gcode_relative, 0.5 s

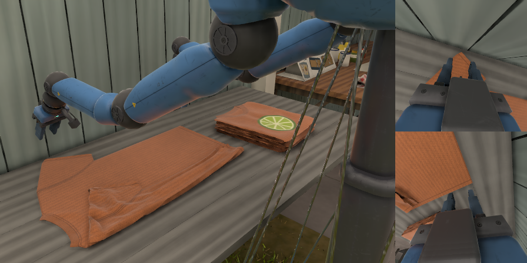R 708 -238 127, 2 2 -100, 97 -25 2, 34. L 819 268 132, 54 5 -84, 12 -99 2, 40. Base. Camera -298 724 652, 62 -66 -42, -72 -69 0

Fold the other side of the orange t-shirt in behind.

T1 G91 G1 X10.2 Y-5.6 Z9.5 A-0.9 B1.2 C11.7 S37.3
T2 G91 G1 X23.2 Y-13.8 Z10.2 A1.1 B-3.2 C-5.6 S37.3
